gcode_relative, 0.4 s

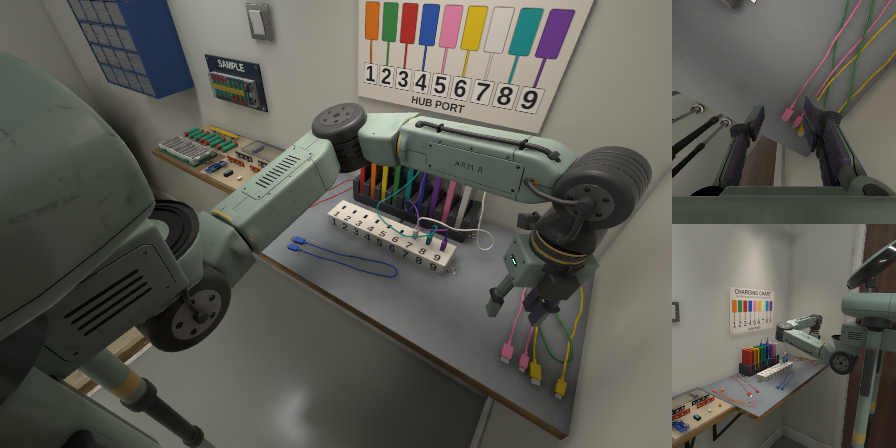R 556 -374 92, 5 4 -100, 54 -84 0, 50. Base. Camera 168 -330 534, 58 47 -66, 60 -80 -4

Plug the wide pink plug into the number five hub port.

G91 G1 X-8.3 Y-19.5 Z-20.6 A-1.5 B2.2 C-24.6 S50.4
